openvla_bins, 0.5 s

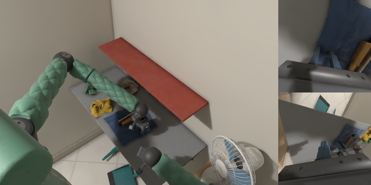R 44 331 1123, -6 25 97, -90 -43 6, 0. L 8 242 1350, 0 69 72, -62 -57 54, 30. Base. Camera 1164, 0 -69 -72

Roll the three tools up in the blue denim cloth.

128 128 128 128 128 128 0 128 132 132 128 128 128 69 128 128 128
